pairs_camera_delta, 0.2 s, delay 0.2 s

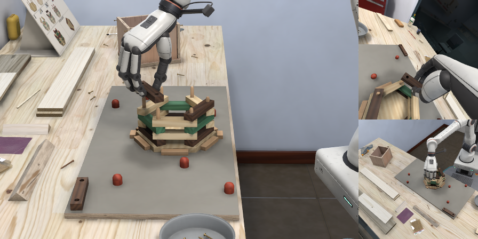R -77 -84 1539, 1 91 42, -84 23 -49, 21, tips 22 47 175, 30 90 178, 6 89 177, -18 88 172, -39 88 155. Base. Camera 736, -1 -91 -42

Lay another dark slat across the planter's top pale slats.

position x=+0 y=+10 z=+4 rotation rx=-0.3 ry=+0.0 rz=+0.2 grip=-15 thumb thumb_x=+0 thumb_y=+13 thumb_z=-4 index index_x=+0 index_y=-10 index_z=-3 middle middle_x=+0 middle_y=-3 middle_z=-1 ring ring_x=+0 ring_y=-1 ring_z=+0 little little_x=+0 little_y=+0 little_z=+0 | base forward=+0 left=+0 turn_left=+0.0
